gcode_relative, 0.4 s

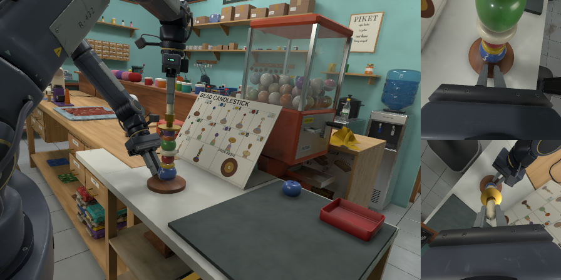R 513 85 268, 0 0 -100, 58 81 1, 19. L 505 131 34, 14 -63 -76, -98 -21 0, 13. Base. Camera 103 -543 355, 66 71 -26, 75 -66 9

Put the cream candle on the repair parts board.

T1 G91 G1 X0.5 Y-0.2 Z17.0 A0.0 B0.0 C0.0 S14.4
T2 G91 G1 X0.2 Y-0.1 Z-3.7
